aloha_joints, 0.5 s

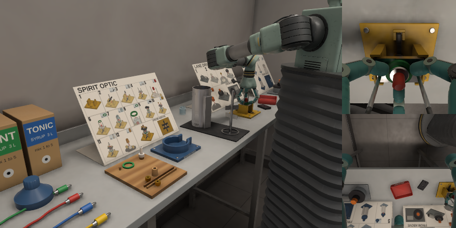R joints -18 128 21 111 -83 91 93, 394 -383 371, 0 0 -100, 0 100 0, 142, tips 0 -82 147, 71 41 147, -71 41 147. L joints 71 21 -89 95 -141 104 12, 481 60 63, 0 0 -100, 87 -50 0, 33, tips 0 26 132, 21 -12 133, -20 -12 132. Torso joints 478. Base. Camera -671 910 458, 90 -31 -32, -33 -94 -1
[1.240, 0.363, -1.547, 1.651, -2.465, 1.818, 0.206, 0.23, 0.000, 0.026, 0.132, 0.021, -0.012, 0.133, -0.020, -0.012, 0.132, -0.310, 2.235, 0.363, 1.941, -1.455, 1.593, 1.625, 1.00, 0.000, -0.082, 0.147, 0.071, 0.041, 0.147, -0.071, 0.041, 0.147, 0.478, 0.000, 0.000, 0.000]

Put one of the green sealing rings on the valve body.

[1.239, 0.364, -1.547, 1.652, -2.466, 1.817, 0.207, 0.27, 0.000, 0.029, 0.133, 0.025, -0.014, 0.133, -0.023, -0.014, 0.133, -0.311, 2.235, 0.363, 1.941, -1.455, 1.593, 1.625, 1.00, 0.000, -0.082, 0.147, 0.071, 0.041, 0.147, -0.071, 0.041, 0.147, 0.478, 0.000, 0.000, 0.000]
